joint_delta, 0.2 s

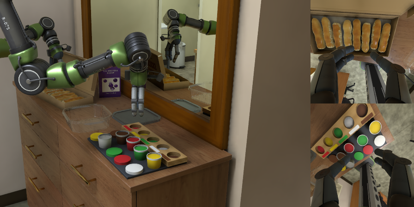R joints 38 12 101 42 -108 105, 476 -435 1100, 0 -1 -100, -61 -79 1, 58, tips 0 -38 145, 12 37 146, -12 37 146. L joints 18 6 100 42 -107 85, 506 287 1044, 11 0 -99, 6 -100 0, 37, tips 0 28 145, 12 -27 147, -12 -27 147. Torso joints 840. Base. Camera -268 -1516 1588, 57 75 -34, 80 -60 2

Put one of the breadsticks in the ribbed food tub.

R505503493502500495501t500500500i500500500m500500500 L494498504498502505501t500500500i500500500m500500500 B506524520
